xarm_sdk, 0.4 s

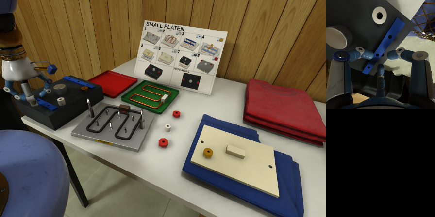R 353 292 78, 1 1 -100, -100 2 -1, 34, tips 0 -26 133, 21 12 133, -21 12 133. Camera 109 -271 416, 74 30 -60, 42 -90 7
arm.set_servo_cartesian([352.9, 292.3, 78.3, -179.5, 0.4, -91.0])
arm.set_gripper_position(205)
arm.move_thumb(0.0, -26.2, 132.6)
arm.move_index(21.5, 12.4, 132.5)
arm.move_middle(-21.2, 12.3, 132.7)

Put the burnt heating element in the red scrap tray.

arm.set_servo_cartesian([353.0, 292.5, 82.5, -179.6, 0.4, -91.0])
arm.set_gripper_position(204)
arm.move_thumb(0.0, -25.2, 132.6)
arm.move_index(21.3, 12.7, 132.7)
arm.move_middle(-22.2, 12.3, 132.7)
